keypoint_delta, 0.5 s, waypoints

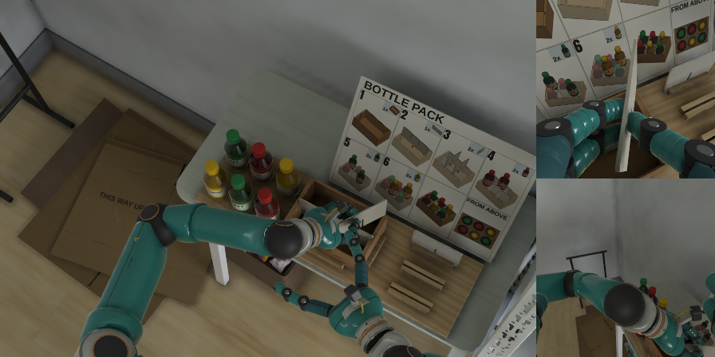R -9 1313 435, -54 24 81, 83 -3 56, 126, tips 0 -75 146, 12 74 147, -12 74 147. L 64 1580 622, 58 69 44, 53 9 -84, 0, tips 0 8 144, 12 -6 146, -12 -6 146. Camera 1768, -6 91 41, 100 7 0

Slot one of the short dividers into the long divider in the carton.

R500500500 L465504505432498567417498550t500475484i500520489m500520489
